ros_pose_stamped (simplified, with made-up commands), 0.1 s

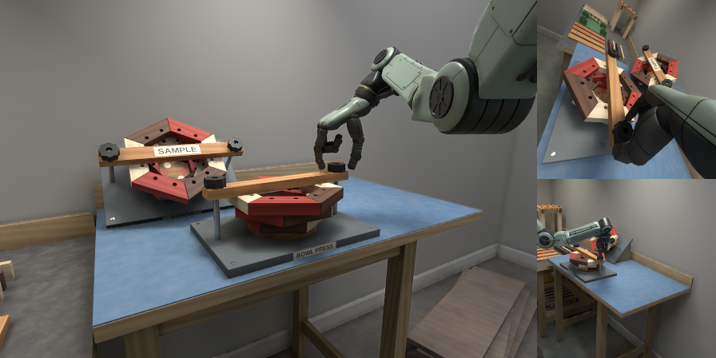R 643 210 155, 1 0 -100, -13 99 0, 35, tips 20 19 148, 19 93 150, 8 53 89, -13 48 79. Base. Camera -120 251 281, 96 17 -22, 17 -99 -1
pose: {position: {x: 0.6433, y: 0.2096, z: 0.1554}, orientation: {x: -0.064, y: 0.998, z: 0.000, w: 0.004}}
gripper: {position: 0.0346}
thumb: {thumb_x: 0.0199, thumb_y: 0.0189, thumb_z: 0.1483}
index: {index_x: 0.0193, index_y: 0.0927, index_z: 0.1497}
middle: {middle_x: 0.0083, middle_y: 0.0526, middle_z: 0.0890}
ring: {ring_x: -0.0130, ring_y: 0.0481, ring_z: 0.0795}
base: {forward: 0.0000, left: 0.0000, turn_left: 0.000}

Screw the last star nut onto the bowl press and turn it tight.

pose: {position: {x: 0.6429, y: 0.2096, z: 0.1553}, orientation: {x: -0.062, y: 0.998, z: 0.000, w: 0.003}}
gripper: {position: 0.0338}
thumb: {thumb_x: 0.0189, thumb_y: 0.0199, thumb_z: 0.1483}
index: {index_x: 0.0193, index_y: 0.0917, index_z: 0.1497}
middle: {middle_x: 0.0082, middle_y: 0.0527, middle_z: 0.0884}
ring: {ring_x: -0.0130, ring_y: 0.0480, ring_z: 0.0795}
base: {forward: -0.0002, left: 0.0000, turn_left: 0.001}
